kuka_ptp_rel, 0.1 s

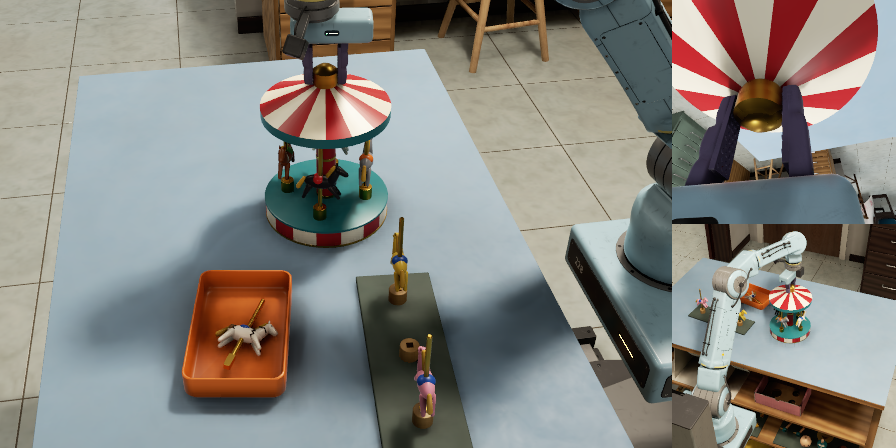R joints -8 31 -31 68 -16 102 45, 605 -95 1048, 0 0 -100, 99 -15 0, 32. Torso joints 389. Camera 749 939 1622, -13 -77 -62, -99 17 0

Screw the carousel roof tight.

PTP_REL {A1 -1.33, A2 0.44, A3 -3.00, A4 0.30, A5 1.39, A6 0.31, A7 9.80}
GRIP(24.0)
